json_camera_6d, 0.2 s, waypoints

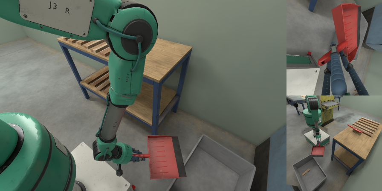R -18 376 805, 56 45 69, 68 -72 -8, 32. Camera 1274, -3 -71 -71
{"arm": {"position": [-0.018, 0.376, 0.805], "rotation": [-0.467, -0.519, 0.716, 0.685, -0.724, -0.079], "gripper": 0.032}}

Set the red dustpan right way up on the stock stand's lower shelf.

{"arm": {"position": [-0.070, 0.364, 0.812], "rotation": [-0.586, -0.437, 0.683, 0.628, -0.777, 0.043], "gripper": 0.000}}
